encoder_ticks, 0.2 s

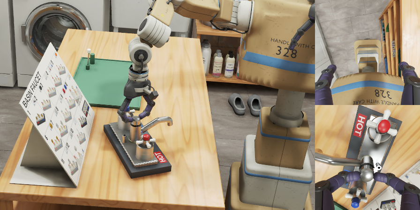R joints -57 134 36 66 -71 31 148, 425 -526 973, 0 0 -100, 72 -70 0, 23, tips 0 -21 130, 0 18 130. L joints 166 -12 -124 82 -29 78 -61, 284 -8 1226, 0 0 -100, 0 -100 0, 126, tips 0 75 146, 0 -74 147. Torso joints 504. Base. Camera 1813 -330 1810, -87 -8 -48, -14 99 8
1399,3568,2459,2797,1235,2403,3737,23,0,-21,130,0,18,130,3941,1908,638,2979,1721,2940,1349,126,0,75,146,0,-74,147,504,0,0,2048

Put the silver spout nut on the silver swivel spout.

1398,3563,2468,2803,1233,2394,3766,8,0,-12,126,0,5,123,3941,1908,638,2980,1721,2940,1349,126,0,75,146,0,-74,147,504,0,0,2048
